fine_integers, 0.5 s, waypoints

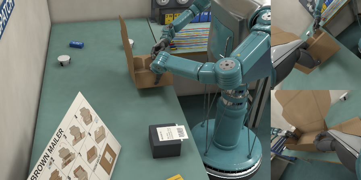R 362 -191 834, -2 98 -17, 98 -1 -21, 0, tips 33 78 94, 28 109 122, 6 40 64. L 491 54 856, 5 -11 -99, 6 99 -10, 11, tips 16 -38 123, 21 -63 125, 4 -64 125. Base. Camera 915 1273 1753, -21 -78 -59, -96 27 -1
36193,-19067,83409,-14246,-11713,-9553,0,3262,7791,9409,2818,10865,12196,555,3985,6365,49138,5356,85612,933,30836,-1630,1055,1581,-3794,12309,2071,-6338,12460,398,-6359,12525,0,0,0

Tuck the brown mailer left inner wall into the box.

36204,-19437,82916,-14434,-11396,-9457,0,3341,7815,9501,2337,11271,11976,554,3994,6369,49247,3943,81563,962,30678,747,0,1670,-4542,12110,2059,-5898,12331,422,-6068,12356,2,12,4
